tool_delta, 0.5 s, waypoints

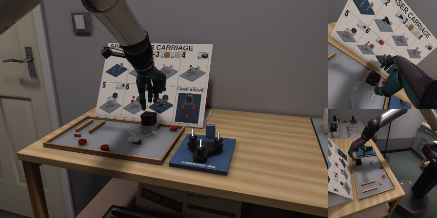R -57 281 870, 0 100 0, 32 0 95, 60, tips 15 10 124, 23 84 126, 6 85 125, -10 40 66, -22 39 60. Camera 388, -1 33 94, 100 2 0

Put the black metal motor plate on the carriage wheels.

R502501546500500501501t500501500i500500500m500500500r500500500l501500500
